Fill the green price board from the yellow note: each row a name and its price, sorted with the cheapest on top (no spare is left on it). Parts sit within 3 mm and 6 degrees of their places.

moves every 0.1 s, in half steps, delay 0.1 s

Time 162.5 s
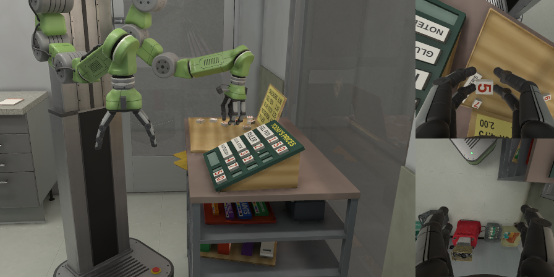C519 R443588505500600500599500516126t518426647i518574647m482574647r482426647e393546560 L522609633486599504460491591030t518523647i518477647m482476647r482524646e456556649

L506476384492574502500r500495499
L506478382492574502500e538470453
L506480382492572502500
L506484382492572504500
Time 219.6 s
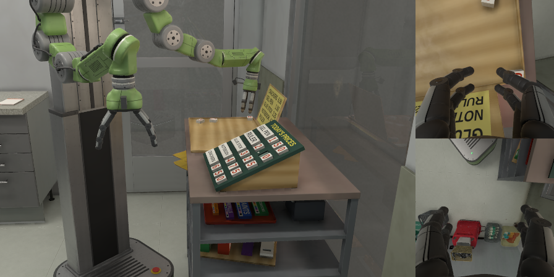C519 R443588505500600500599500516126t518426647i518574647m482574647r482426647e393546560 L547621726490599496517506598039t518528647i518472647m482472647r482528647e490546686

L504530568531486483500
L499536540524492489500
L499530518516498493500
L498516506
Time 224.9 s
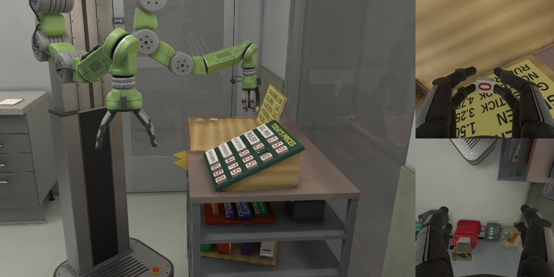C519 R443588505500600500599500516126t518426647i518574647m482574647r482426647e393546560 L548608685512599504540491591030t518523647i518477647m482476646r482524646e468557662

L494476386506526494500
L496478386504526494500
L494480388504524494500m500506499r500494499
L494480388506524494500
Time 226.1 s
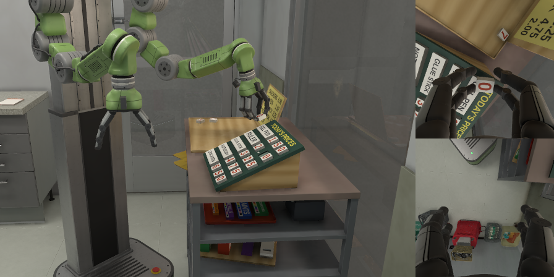C519 R443588505500600500599500516126t518426647i518574647m482574647r482426647e393546560 L546599615529595509577471557030t518523647i518477647m482476647r482524647e461558644

L488500386508524494500
L486502386510522494500
L486506388510522494500
L486510388510522494500r500493498
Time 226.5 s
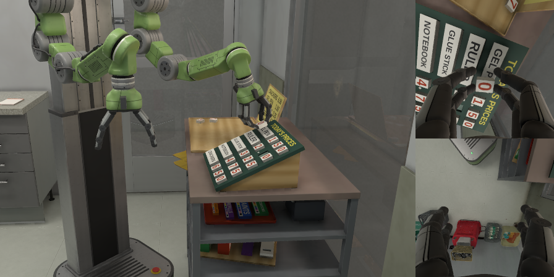C519 R443588505500600500599500516126t518426647i518574647m482574647r482426647e393546560 L544599591535593512583464542030t518523647i518477647m482476647r482524647e464557635

L482516389510524494500
L482520395510522494500
L485528408506518496500
L489534426504512498500
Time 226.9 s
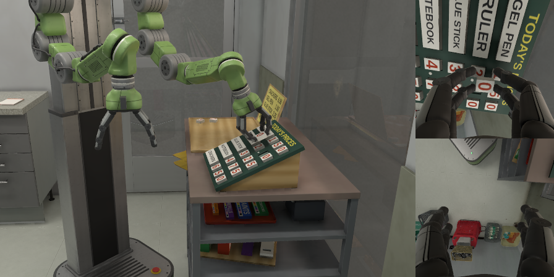C519 R443588505500600500599500516126t518426647i518574647m482574647r482426647e393546560 L541603568540590513587457526030t518523647i518477647m482476647r482524647e467554622

L499538456
L507534482
L506520500498502500500
L502506504m500508498r500493497
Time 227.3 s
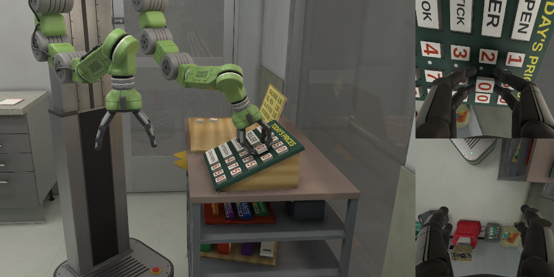C519 R443588505500600500599500516126t518426647i518574647m482574647r482426647e393546560 L541610560541590513587457522030t518523647i518477647m482476647r482524647e469553614

hold
hold
hold
hold
L500500504
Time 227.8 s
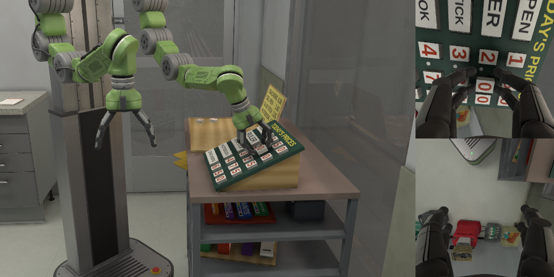C519 R443588505500600500599500516126t518426647i518574647m482574647r482426647e393546560 L541610560542590512588457521030t518523647i518477647m482476647r482523646e469553615

L502500504
Lr500492499
hold
hold
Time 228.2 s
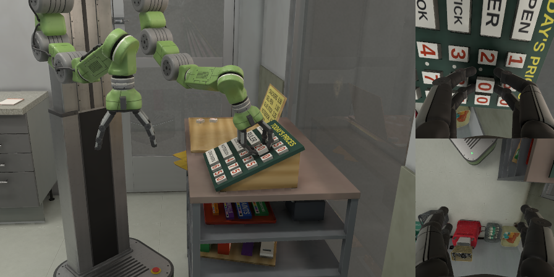C519 R443588505500600500599500516126t518426647i518574647m482574647r482426647e393546560 L542611560541590512588457521030t518523647i518477647m482476647r482524646e470553615

hold
L500504502498500502500
L504510504
L506510504498500502500r500492498
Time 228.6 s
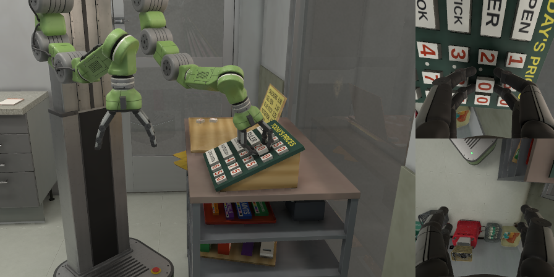C519 R443588505500600500599500516126t518426647i518574647m482574647r482426647e393546560 L542611560541590512588457522030t518523647i518477647m482476647r482523647e470553615

L504508504
Lm500509498
Lr500492498
hold
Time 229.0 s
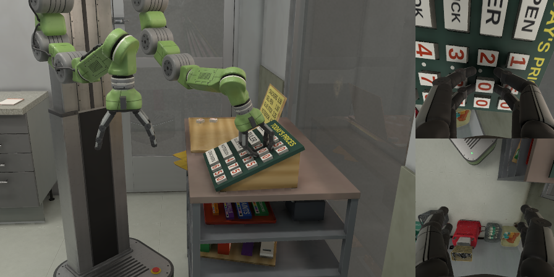C519 R443588505500600500599500516126t518426647i518574647m482574647r482426647e393546560 L543613560540591511588458522030t518523647i518477647m482476647r482523647e470553615

hold
Lt500505500i500495500m500504498r500497498
Lm500503498r500498498
Lm500502498r500499498
Lt500501500m500501499r500499499
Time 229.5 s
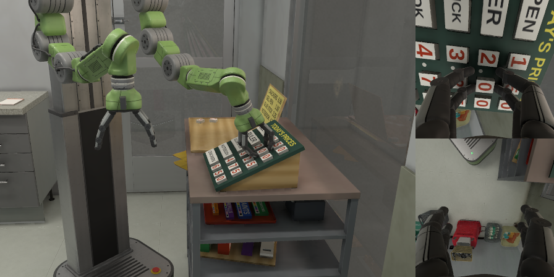C519 R443588505500600500599500516126t518426647i518574647m482574647r482426647e393546560 L543613560540591511588458522038t518527647i518473647m482476646r482524646e470553615

Lt500502500i500497500m500498500r500502500
L496494502i500498500m500497500r500503500
L492488500m500497500r500503500
L488476500m500496501r500503501
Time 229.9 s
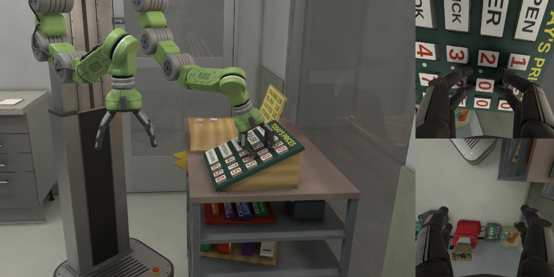C519 R443588505500600500599500516126t518426647i518574647m482574647r482426647e393546560 L542612560540591511588458522043t518529647i518471647m482474646r482526645e470553615

L484464511498498500500t500505500i500495500m500492501r500507501
L479452529496494502500t500510500i500490500m500487501r500512501
L478452557492486506500t500512500i500487500m500486500r500514500e485498539
L483462587488478510500t500509500r500510500
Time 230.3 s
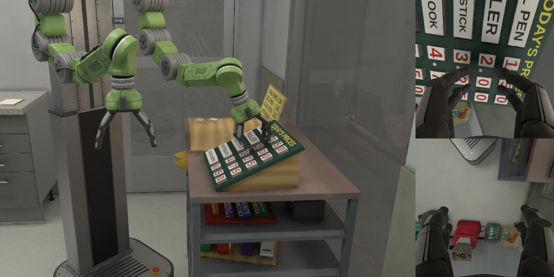C519 R443588505500600500599500516126t518426647i518574647m482574647r482426647e393546560 L539605563539591510588460525056t518537647i518464647m482464647r482535647e468554618

L488478606486472512500m500495500
L490490614486470514500
L490498614488468514500
L490506614488468514500
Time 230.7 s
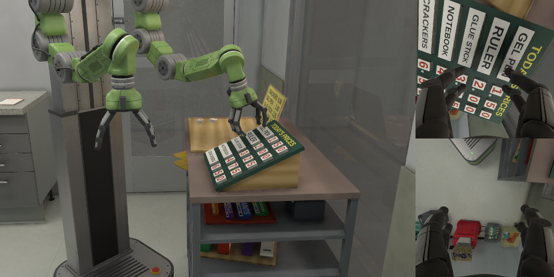C519 R443588505500600500599500516126t518426647i518574647m482574647r482426647e393546560 L536601584529595507584471545070t518543647i518457647m482457647r482543646e464556631

L490512612488468514500
L488514612491468516500
L488516612493468516500
L490520612493468516500
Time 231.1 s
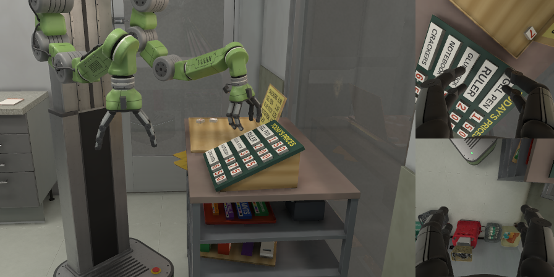C519 R443588505500600500599500516126t518426647i518574647m482574647r482426647e393546560 L534603607518598505574483565070t518543647i518457647m482457647r482543646e459558642

L490524612492468514500
L490526608492468514500
L489526600494472514500
L491524588496474514500
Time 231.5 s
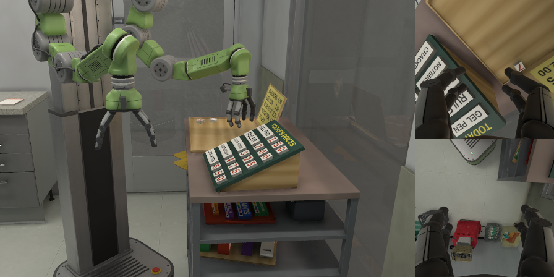C519 R443588505500600500599500516126t518426647i518574647m482574647r482426647e393546560 L532608629507600501559495580070t518543647i518457647m482457647r482543646e455560649

L492522572498480510500
L494518556500488506500
L493512536
L495504516502498500500
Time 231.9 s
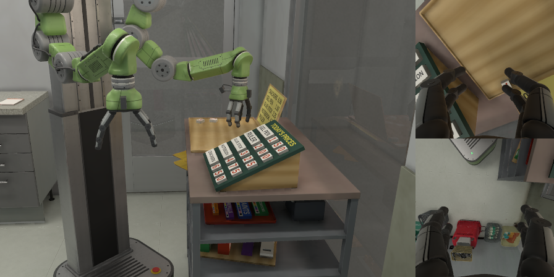C519 R443588505500600500599500516126t518426647i518574647m482574647r482426647e393546560 L530612643500600499549500587070t518543647i518457647m482457647r482543646e454560652

hold
hold
hold
hold
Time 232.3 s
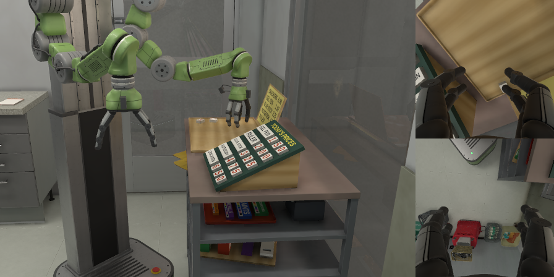C519 R443588505500600500599500516126t518426647i518574647m482574647r482426647e393546560 L530613644500600500549500587070t518543647i518457647m482457647r482543646e454561652

hold
hold
hold
hold
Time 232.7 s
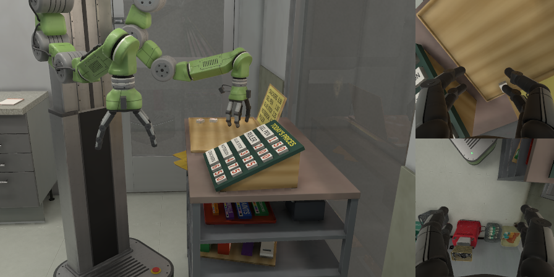C519 R443588505500600500599500516126t518426647i518574647m482574647r482426647e393546560 L530613644500600500549500587070t518543647i518457647m482457647r482543646e454561652

hold
hold
hold
hold
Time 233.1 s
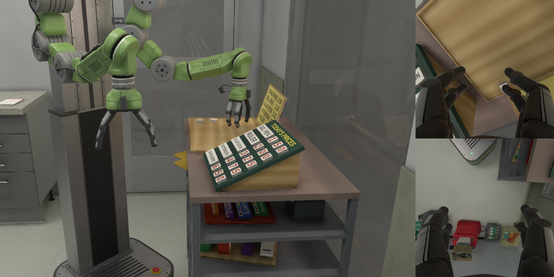C519 R443588505500600500599500516126t518426647i518574647m482574647r482426647e393546560 L530613644500600500549500587070t518543647i518457647m482457647r482543646e454561652

done
